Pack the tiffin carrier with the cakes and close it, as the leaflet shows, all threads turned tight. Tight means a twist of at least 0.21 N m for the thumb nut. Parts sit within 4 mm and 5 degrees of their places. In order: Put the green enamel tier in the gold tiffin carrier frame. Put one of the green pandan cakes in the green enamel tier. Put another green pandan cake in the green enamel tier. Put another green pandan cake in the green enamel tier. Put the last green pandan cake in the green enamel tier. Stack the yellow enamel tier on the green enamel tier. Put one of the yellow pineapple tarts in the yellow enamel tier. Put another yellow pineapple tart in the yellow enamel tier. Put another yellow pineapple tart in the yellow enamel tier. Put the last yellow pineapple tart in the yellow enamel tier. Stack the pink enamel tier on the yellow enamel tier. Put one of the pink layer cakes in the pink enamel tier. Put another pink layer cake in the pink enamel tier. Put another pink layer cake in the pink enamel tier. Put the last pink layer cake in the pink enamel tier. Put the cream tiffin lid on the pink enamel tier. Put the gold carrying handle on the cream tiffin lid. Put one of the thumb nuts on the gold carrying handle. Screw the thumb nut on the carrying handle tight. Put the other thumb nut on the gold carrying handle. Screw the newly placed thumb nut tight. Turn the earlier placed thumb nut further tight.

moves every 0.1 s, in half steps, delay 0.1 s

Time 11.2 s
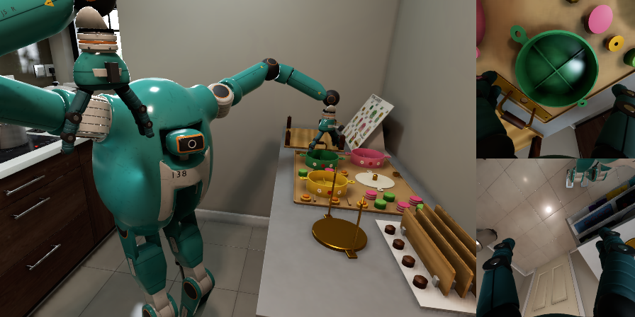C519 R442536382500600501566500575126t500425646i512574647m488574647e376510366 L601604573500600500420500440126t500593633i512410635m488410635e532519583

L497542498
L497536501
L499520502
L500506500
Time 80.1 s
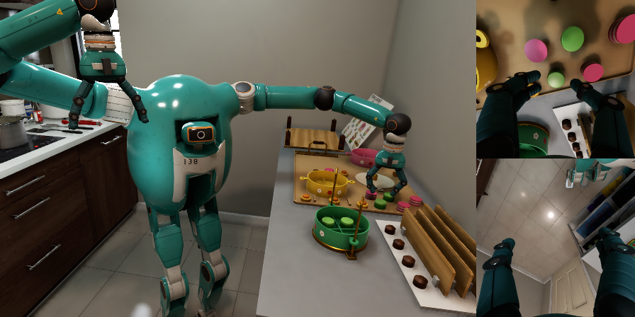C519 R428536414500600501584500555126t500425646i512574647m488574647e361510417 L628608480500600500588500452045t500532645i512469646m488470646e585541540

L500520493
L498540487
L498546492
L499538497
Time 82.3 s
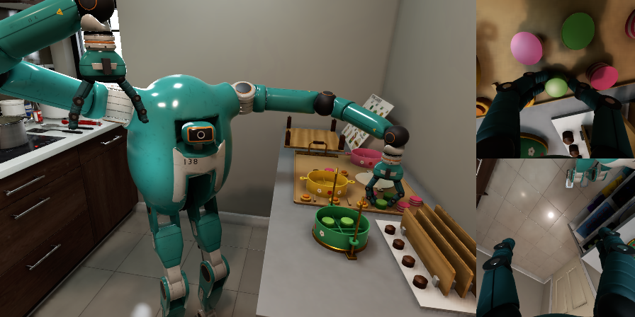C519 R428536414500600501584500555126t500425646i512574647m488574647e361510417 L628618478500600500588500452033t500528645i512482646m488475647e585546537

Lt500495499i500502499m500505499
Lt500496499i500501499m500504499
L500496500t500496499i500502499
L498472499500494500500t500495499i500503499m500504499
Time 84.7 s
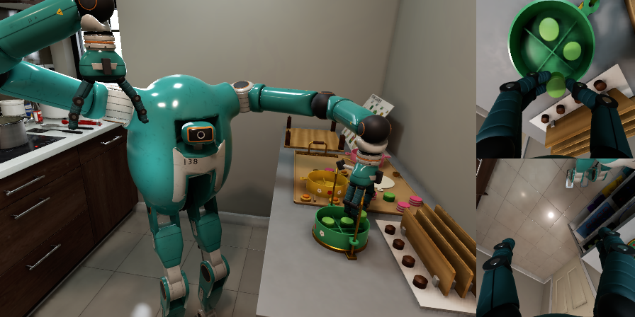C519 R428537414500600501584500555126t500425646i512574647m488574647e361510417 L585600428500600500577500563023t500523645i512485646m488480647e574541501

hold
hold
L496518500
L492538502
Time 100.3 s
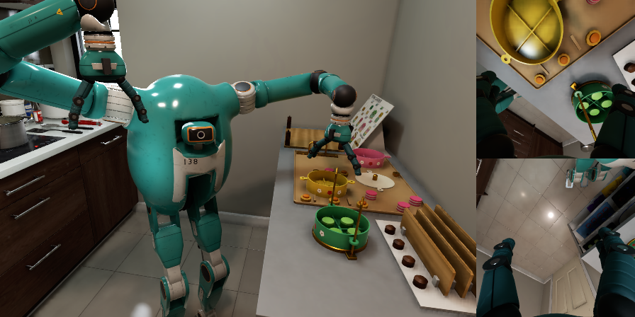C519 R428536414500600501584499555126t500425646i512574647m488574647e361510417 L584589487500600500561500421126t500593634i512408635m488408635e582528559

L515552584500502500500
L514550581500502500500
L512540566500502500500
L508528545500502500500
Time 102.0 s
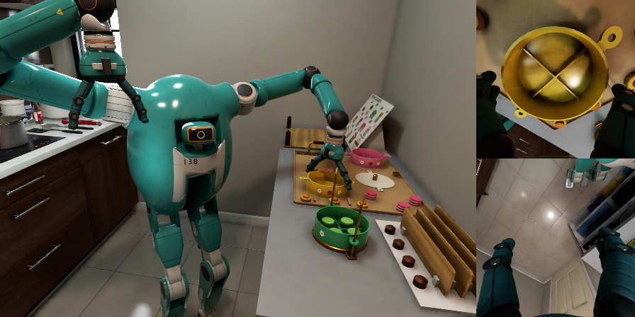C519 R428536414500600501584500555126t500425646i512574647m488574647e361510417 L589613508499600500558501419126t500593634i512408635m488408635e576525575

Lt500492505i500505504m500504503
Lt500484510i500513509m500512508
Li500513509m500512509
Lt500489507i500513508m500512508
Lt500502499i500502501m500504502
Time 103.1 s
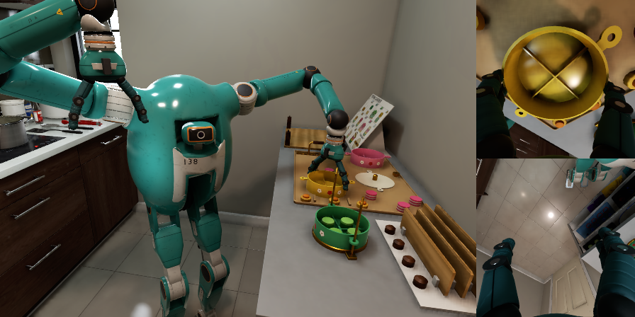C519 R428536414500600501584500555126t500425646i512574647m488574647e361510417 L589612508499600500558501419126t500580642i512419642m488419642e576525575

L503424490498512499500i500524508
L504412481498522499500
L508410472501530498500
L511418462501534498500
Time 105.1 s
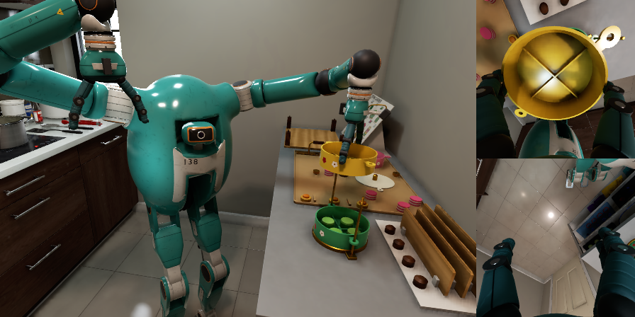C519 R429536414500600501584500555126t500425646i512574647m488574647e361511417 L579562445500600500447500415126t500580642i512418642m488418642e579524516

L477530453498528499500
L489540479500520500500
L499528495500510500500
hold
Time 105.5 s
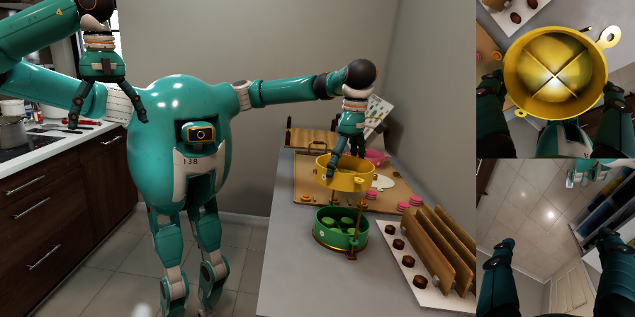C519 R428537414500600501584500555126t500425646i512574647m488574647e361510417 L573569434500600500430500428126t500580642i512418642m488418642e575527506

hold
L497498501500500500500
hold
hold
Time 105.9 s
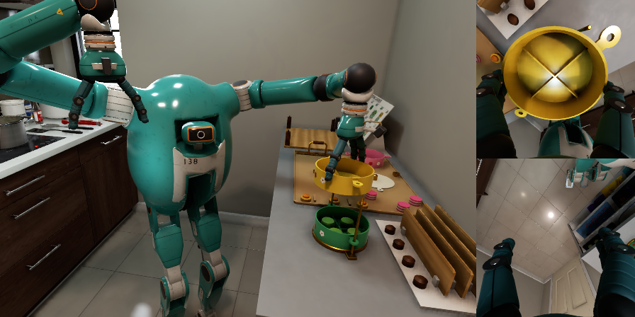C519 R428536414500600501584500555126t500425646i512574647m488574647e361510417 L573570434500600500429500429126t500580642i512418642m488418642e575527506

L512508500
L523518500
L523522500503500499500
L516518500
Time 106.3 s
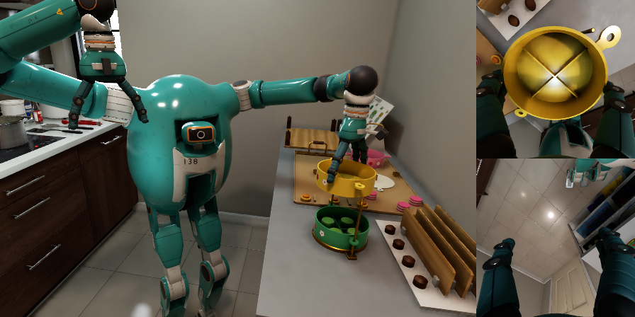C519 R428536414500600501584500555126t500425646i512574647m488574647e361510417 L575572434500600500429500429126t500580642i512418642m488418642e576528506

L510516499
L504514500
hold
Li500526508
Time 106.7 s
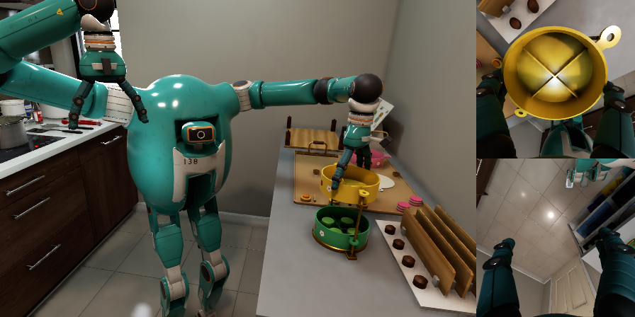C519 R428536414500600501584500555126t500425646i512574647m488574647e361510417 L578576434500600501429501430126t500580642i512418642m488418642e576530506

L500498500
hold
L500500500
L500504500502500501500
L500508500
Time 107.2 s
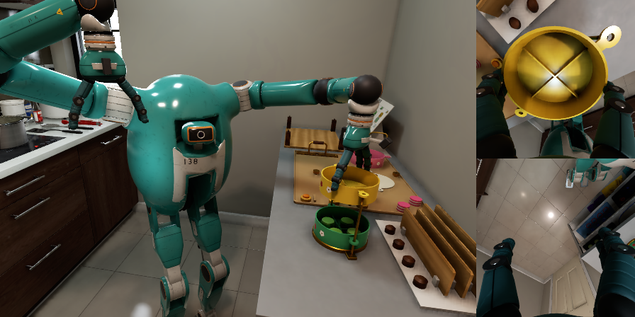C519 R428536414500600501584500555126t500425646i512574647m488574647e361510417 L578576434500600501429501430126t500580642i512419642m488418642e576530506

L500510500
L500508500
L500504500
hold
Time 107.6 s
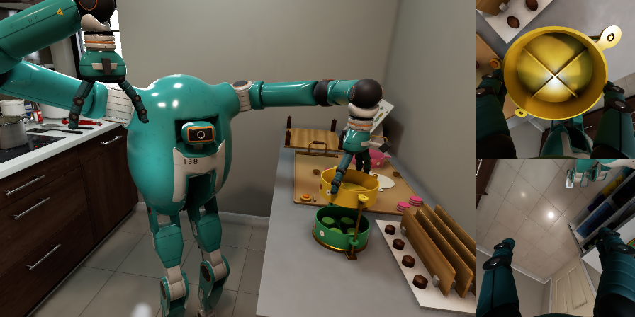C519 R428536414500600501584500555126t500425646i512574647m488574647e361510417 L578579434500600502429501430126t500580642i512419642m488418642e576531506

hold
L499508502
L499514502
L500516500
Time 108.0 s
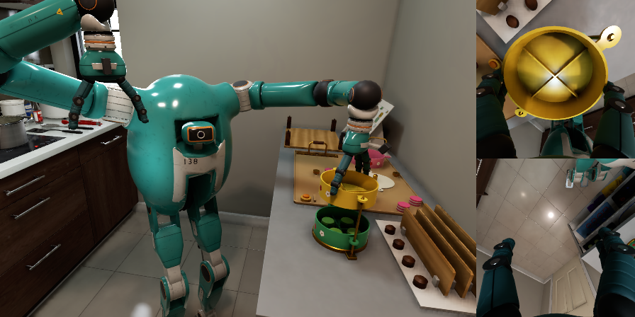C519 R428536414500600501584500555126t500425646i512574647m488574647e361510417 L578580434500600502429501430126t500580642i512419642m488418642e576532506

L500512500
L500512500
L500508500500502500500
L500504500
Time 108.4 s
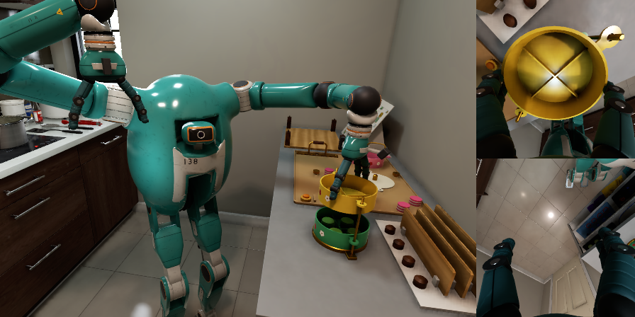C519 R428536414500600501584500555126t500425646i512574647m488574647e361510417 L578583434500600502429501430126t500580642i512419642m488418642e576533506

hold
hold
L499518502
L499540502500498500500
L500552500
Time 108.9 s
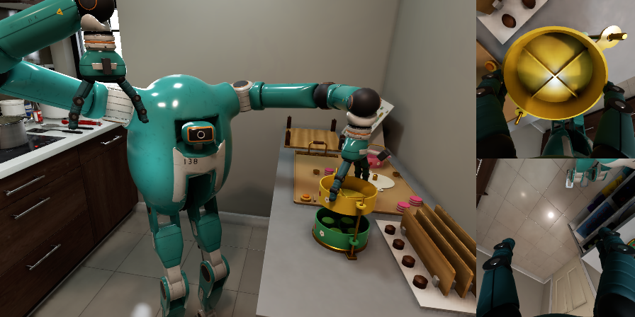C519 R428536414500600501584500555126t500425646i512574647m488574647e361510417 L578585434500600502428501430126t500580642i512419642m488419642e577534506

L500548500
L500538500
L500526500
L498518499
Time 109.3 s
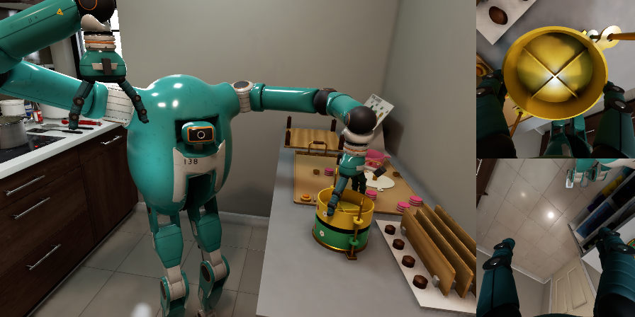C519 R429536414500600501584500555126t500425646i512574647m488574647e361510417 L578596434500600502429501430126t500580642i512419642m488418642e577539507

L498512499t500473508m500518507
L500506500
hold
hold
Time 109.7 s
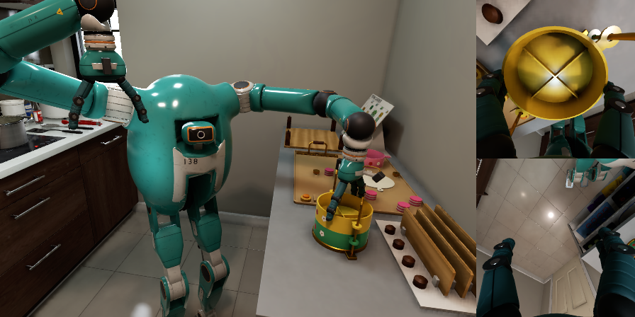C519 R428536414500600501584500555126t500425646i512574647m488574647e361510417 L578599434500600502429501430126t500581642i512419642m488419642e577541507

hold
Lt500487505i500512505m500509503
Lt500501500i500500501m500500501
Lt500501499i500498499m500498499
Lt500502498i500498498m500497498
Lt500502498i500497497m500497497
L500500500t500509494i500492494m500492494
Lm500493495
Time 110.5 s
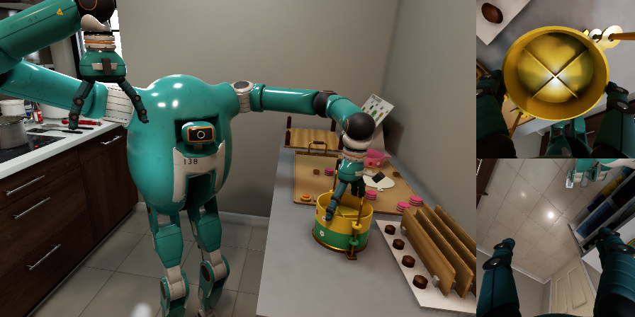C519 R428537414500600501584500555126t500425646i512574647m488574647e361510417 L578599434500600502429501430126t500584640i512416640m488416640e577541507

Lt500506496i500496497m500496497
hold
hold
L500488500
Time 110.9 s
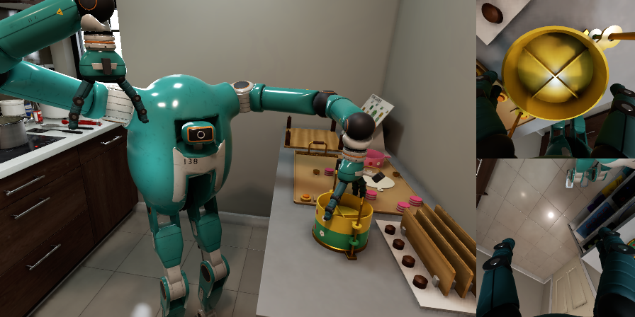C519 R428536414500600501584500555126t500425646i512574647m488574647e361510417 L578599434500600502429501430126t500592635i512410636m488410636e577541507

L500468500
L500452500
L500446500i500499500
L500458500
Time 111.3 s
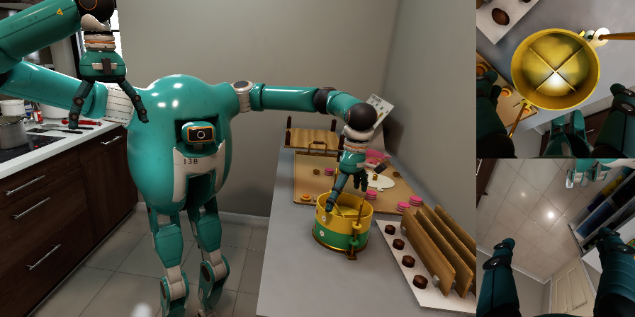C519 R428536414500600501584500555126t500425646i512574647m488574647e361510417 L578591434500600502429501430126t500592635i512410636m488410636e577538507

L500480500
hold
hold
L505490522500510500500t500492506i500510507m500507506
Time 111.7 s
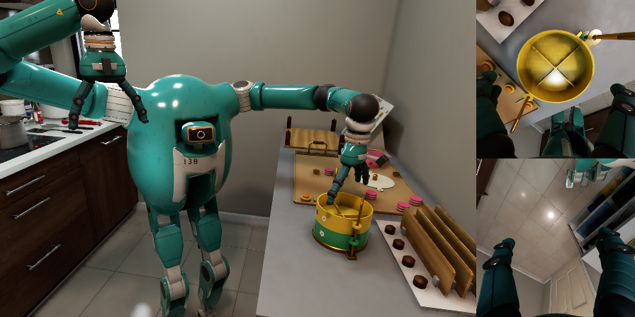C519 R428537414500600501584500555126t500425646i512574647m488574647e361510417 L578587434500600502429501430126t500592634i512409636m488410636e577536507

L510480548500522500500t500488508i500514509m500510508
L515472568499530502500t500488508i500514509m500511508
L517468576499536502500t500488507i500514506m500514507
L519468577500538500500t500490504i500513503m500515504
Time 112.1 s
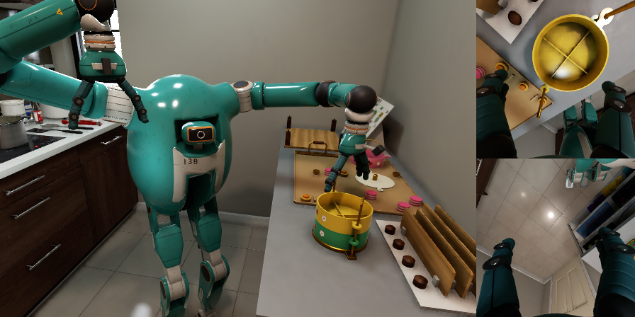C519 R428536414500600501584500555126t500425646i512574647m488574647e361510417 L581583445500600501418501443126t500581642i512422644m488419643e580534516

L519468577500538500500t500491502i500512501m500513502
L519466577499536502500t500493501i500512500m500511501
L518468579501536503500i500512500m500513500
L520476580500536500500t500496500i500512500m500513500
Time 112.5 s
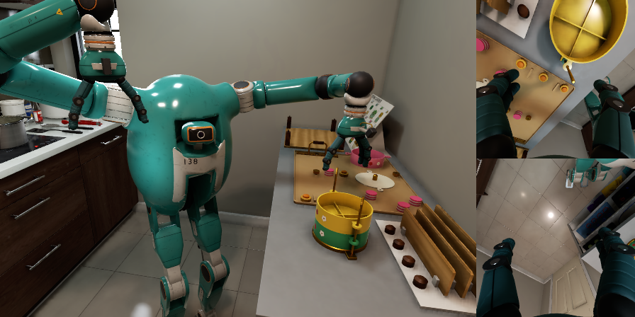C519 R428536414500600501584499555126t500425646i512574647m488574647e361510417 L585575462500600500405500469116t500570646i512438647m488435646e584530533

L519492577500536500500t500490500i500512500m500512500
L515524568499536502500t500490500i500512500m500512500
L511554551499532502500t500490500i500512500m500513500
L506582529502520501500t500491499i500512500m500512500
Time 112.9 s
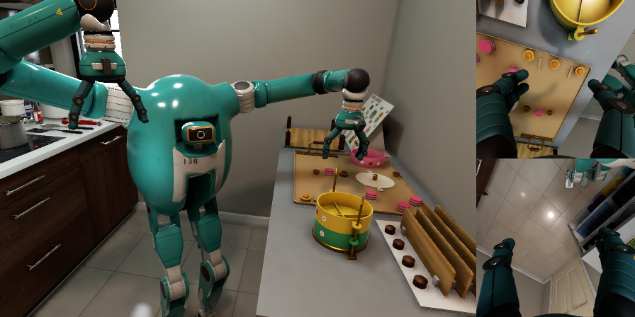C519 R428536414500600501584499555126t500425646i512574647m488574647e361510417 L589577478500600499400500496091t500560646i512452647m488451646e584527550

L503600511t500491499i500512500m500512500e502518513
L499608502t500491500i500512500m500512500
L500602500t500490500i500505500m500506500
L500584500t500489500i500505500m500505500
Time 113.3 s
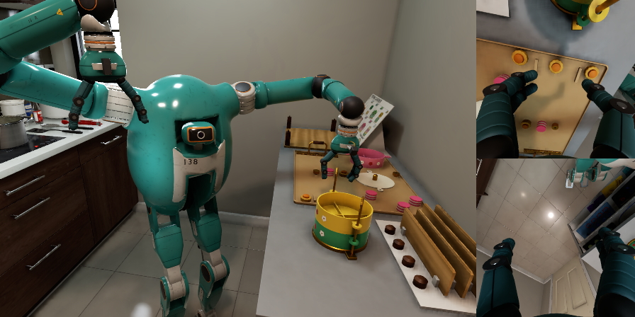C519 R428537414500600501584500555126t500425646i512574647m488574647e361511417 L589599480500600501400500502067t500549645i512466647m488465646e584532554

L500562500t500490500m500504500
L500532500t500488500
Lt500498500i500502500m500502500
L500500500t500494499i500507499m500507499
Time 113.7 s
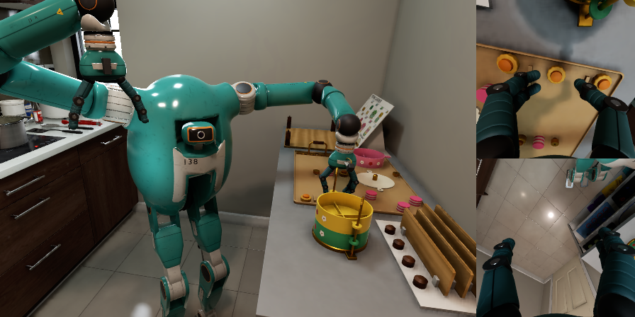C519 R428536414500600501584500555126t500425646i512574647m488574647e361510417 L589610480500600501400500502050t500536646i512469647m488469647e585537553

Lt500499500i500501500m500501500
L500502500t500492499i500504499m500504499
L498518499t500499500i500498500m500498500
L495536497497500501500t500498500i500498500m500498500
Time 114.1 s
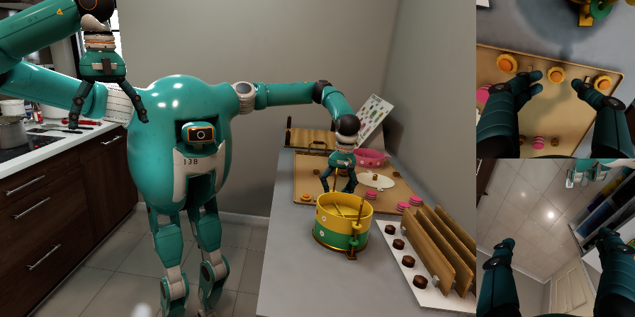C519 R428536414500600501584500555126t500425646i512574647m488574647e361510417 L589610480500600500400500502043t500532645i512472646m488472646e585537553

L497542498m500497501
L497538501
L500524500
hold
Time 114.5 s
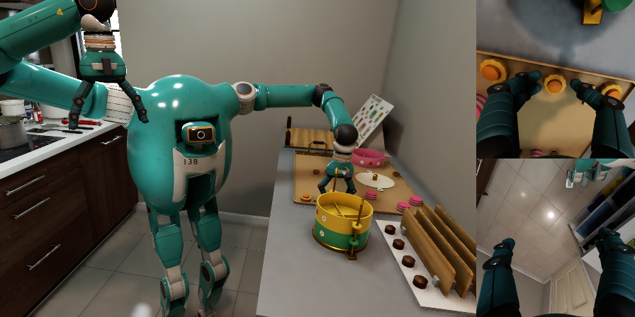C519 R428536414500600501584500555126t500425646i512574647m488574647e361510417 L589619480500600499400500502044t500532645i512470646m488470647e585541552

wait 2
Lt500497500i500504500m500504500
Lt500496500m500505500
Lt500496500i500504500
Lt500496500i500504500m500505500
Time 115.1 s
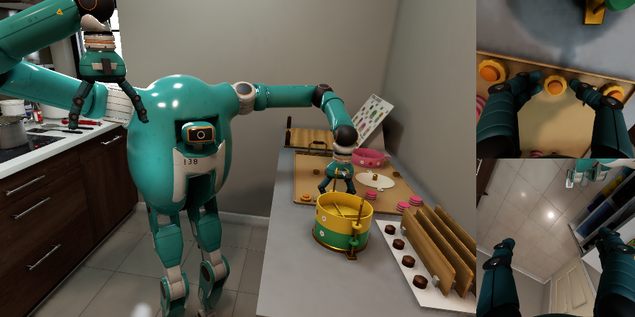C519 R428536414500600501584500555126t500425646i512574647m488574647e361510417 L589619480500600499400500502040t500529645i512473646m488472646e585541552

Lt500496500i500504500m500505500
Lt500496500i500504500
Lt500501500i500504500m500500501
Li500504500
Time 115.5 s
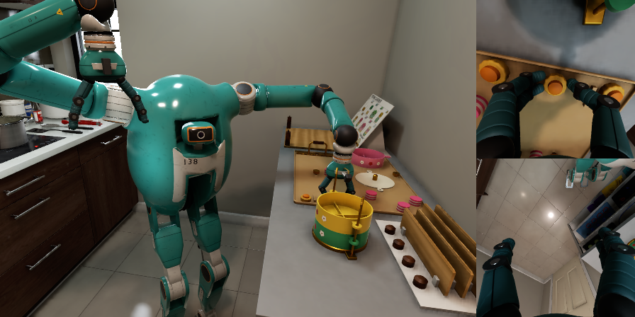C519 R428536414500600501584500555126t500425646i512574647m488574647e361510417 L589619480500600499400500502033t500526645i512477646m488475647e585541552

Li500504500
Li500504500
Li500504500
Li500499500m500501500
Lt500496499i500502499m500504499
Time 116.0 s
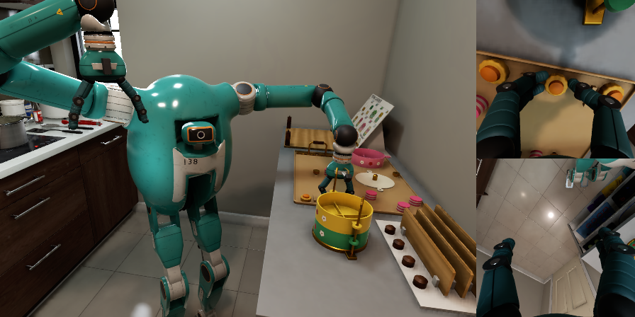C519 R428536414500600501584500555126t500425646i512574647m488574647e361510417 L589619480500600499400500502032t500528645i512482646m488475647e585541552

Lt500491498i500504498m500507498
L499498502t500489497i500508497m500509497
L500474500m500508498
L501446498500498500500i500508498m500508498
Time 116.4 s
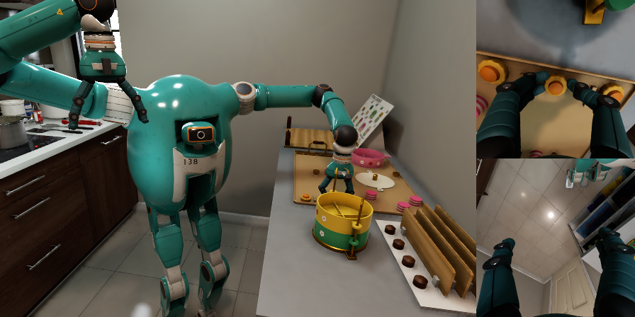C519 R428536414500600501584500555126t500425646i512574647m488574647e361510417 L589619480500600499400500502028t500525645i512482646m488477646e585541552

L500420496500496500500t500491498
L502402492500492500500
L508398484500482500500m500507499
L512402472502474501500
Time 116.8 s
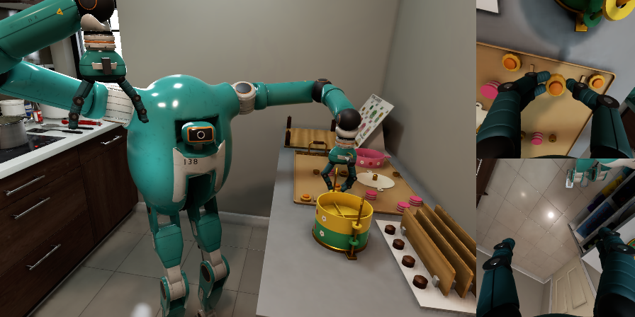C519 R428536414500600501584500555126t500425646i512574647m488574647e361510417 L589603479500600499400500498025t500524645i512484645m488478646e584535553

L516404458502472501500e501476456
L516410447501472498500t500491497i500507498m500508498e501478440
L506422436501470498500e500482427
L492434425500470500500
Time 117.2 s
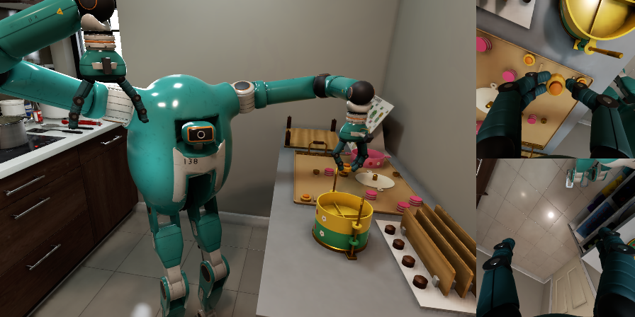C519 R428536414500600501584500555126t500425646i512574647m488574647e361510417 L592581471500600499402500478024t500523645i512485645m488479646e584530545

L469450420500472500500
L448472420501470498500
L434496423501470498500
L431516428500472500500
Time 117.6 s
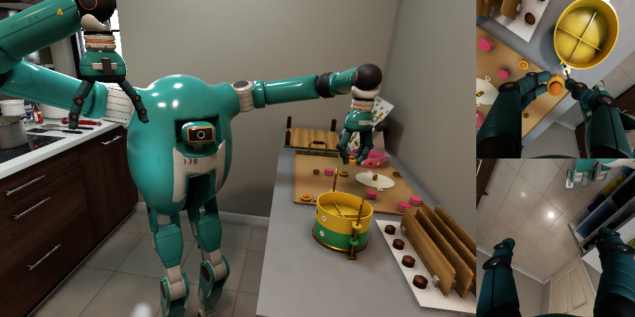C519 R428536414500600501584500555126t500425646i512574647m488574647e361510417 L585571454500600500410500456023t500523644i512485645m488480646e582528526

L444548442500472500500
L459572459500476500500
L476572478500486500500
L491556492
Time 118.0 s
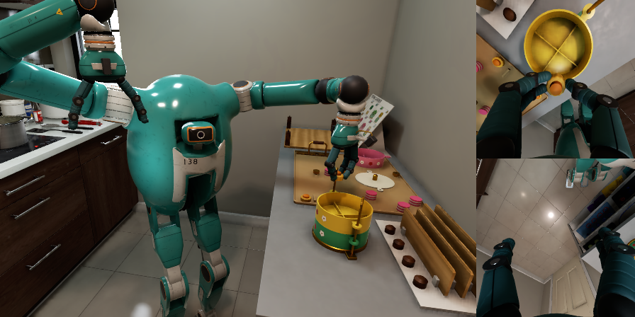C519 R428537414500600501584500555126t500425646i512574647m488574647e361510417 L573580441500600501421500439023t500523644i512485645m488480646e579532514

L498530499
L499510502
hold
hold
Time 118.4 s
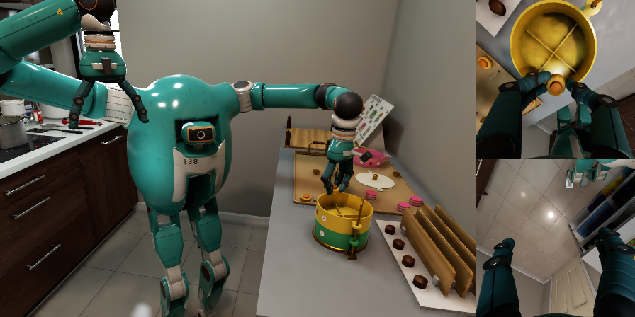C519 R428536414500600501584500555126t500425646i512574647m488574647e361510417 L572587440500600500422501437023t500522644i512485645m488480646e580535513

L503518499
L504538498499500502500
L503550499
L502546501
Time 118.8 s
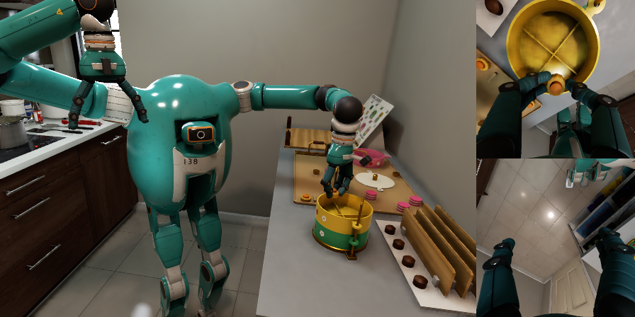C519 R428536414500600501584500555126t500425646i512574647m488574647e361510417 L572592440500600500422500437023t500522644i512485645m488480646e580538513

L500538500
L498526499
L500518500
L502512501
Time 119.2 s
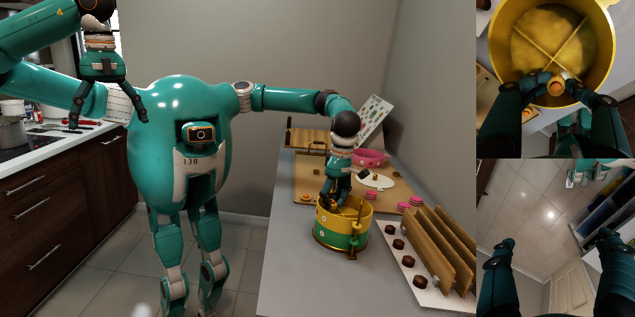C519 R428536414500600501584500555126t500425646i512574647m488574647e361510417 L572600439500600500422500437023t500522644i512485645m488480646e580541513

L500506500
hold
L500500500
hold
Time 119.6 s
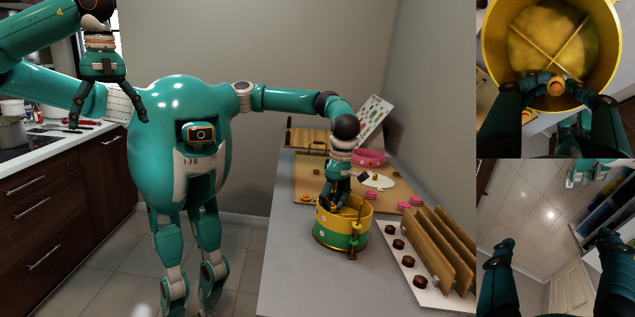C519 R428536414500600501584500555126t500425646i512574647m488574647e361510417 L572602440500600500422500437023t500522644i512485645m488480646e580542513

Lt500493498i500504499m500506498
Lt500498500i500501500m500502500
Lt500501500i500499500m500499500
Lt500502500i500498500m500498500
Lt500503500i500497500m500497500
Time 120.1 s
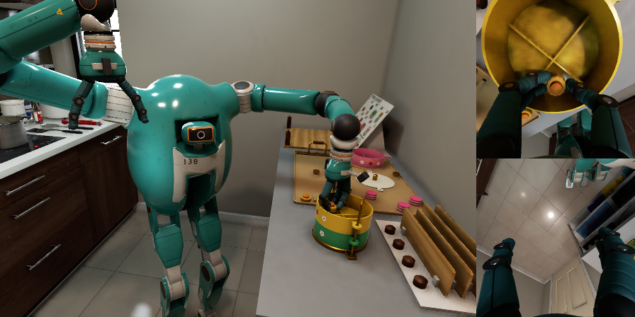C519 R428536414500600501584500555126t500425646i512574647m488574647e361510417 L572602440500600500422500437025t500524645i512484646m488479647e580542513

L502500501t500503500i500497500m500497500
hold
L500500500t500501500i500493500m500497500
Li500493500
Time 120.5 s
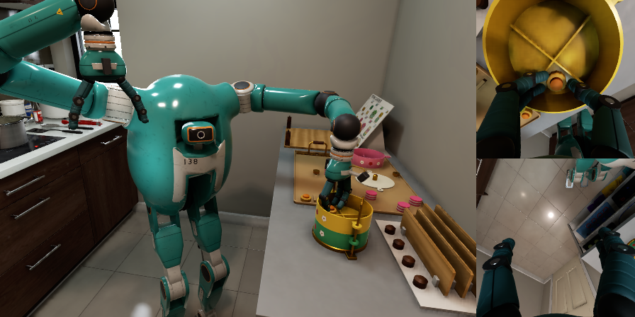C519 R428536414500600501584500555126t500425646i512574647m488574647e361510417 L572602440500600500422500437032t500527645i512481646m488476647e580542514

Li500494501
Li500496501
hold
hold
Lt500500501
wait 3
L500474500t500503500i500497500m500497500
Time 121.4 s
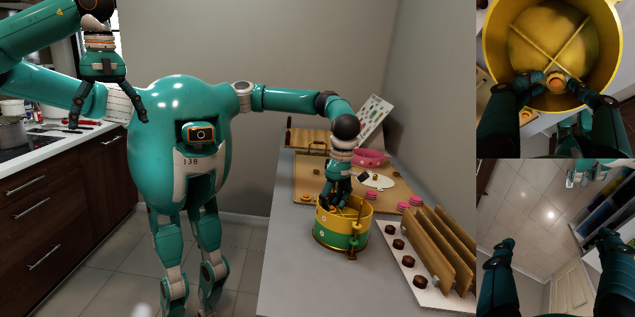C519 R428536414500600501584500555126t500425646i512574647m488574647e361510417 L572602440500600500422500437036t500527646i512474647m488474647e580542513

L500444500
L500418500m500498500
L499410502500498500500
L500418504500488500500
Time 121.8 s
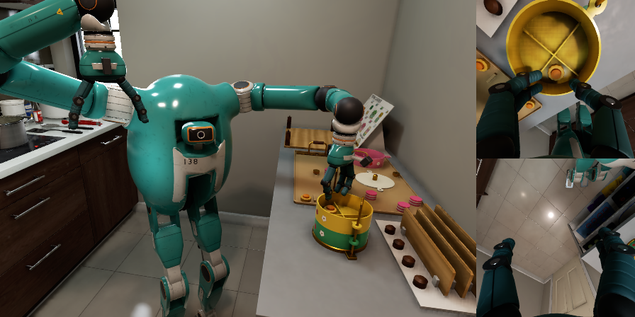C519 R428536414500600501584500555126t500425646i512574647m488574647e361510417 L572588440500600499422500437042t500530646i512471647m488471647e580537513

L500436512500478500500e498462508
L498450520500472500500
L496458526500468500500
L494468534502464501500
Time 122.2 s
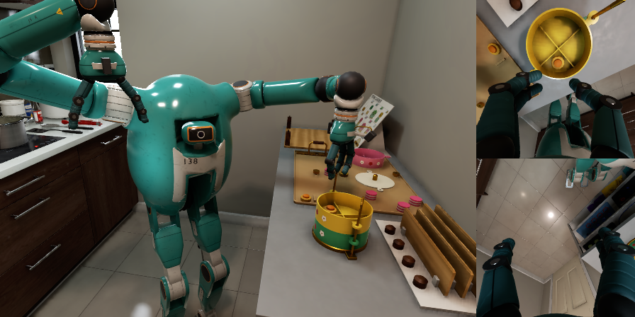C519 R428536414500600501584500555126t500425646i512574647m488574647e361510417 L572574443500600499434499425042t500530646i512471647m488471647e580529516

L493474538502462501500
L494482545500464500500
L492490549500464500500
L492498549502464501500
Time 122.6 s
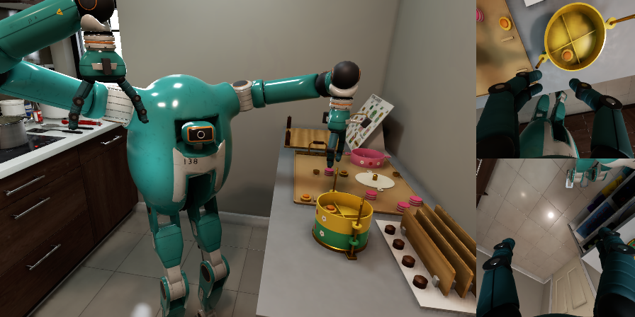C519 R428537414500600501584500555126t500425646i512574647m488574647e361510417 L570569452500600499458499409042t500530646i512471647m488471647e581526523

L493502550502464501500
L493502550500464500500
L492504549500464500500
L492506549502464501500
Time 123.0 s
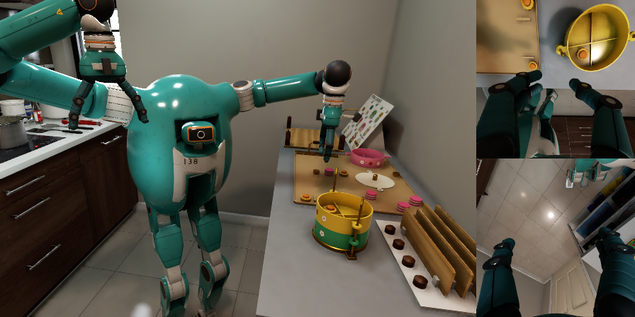C519 R428536414500600501584500555126t500425646i512574647m488574647e361510417 L569569463501600499484499401042t500530646i512471647m488471647e583525534

L492508549502464501500
L493512547500464500500
L493516547499464502500
L492522544501464503500
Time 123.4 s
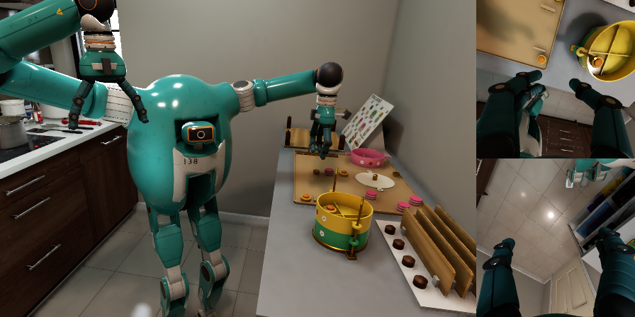C519 R428536414500600501584499555126t500425646i512574647m488574647e361510417 L567572473501600499512499401042t500530646i512471647m488471647e583523544

L492526540502464501500
L494534534502464501500
L495540527502464501500
L498546520500464500500
